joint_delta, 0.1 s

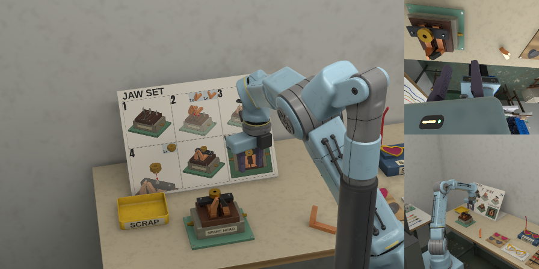R joints -43 32 -38 91 0 77 141, 558 161 1002, -1 0 -100, 30 -95 -1, 38. Torso joints 464. Base. Camera -777 531 1877, 85 -15 -50, -20 -98 -4

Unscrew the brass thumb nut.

R438540429478551525688500 B500500500
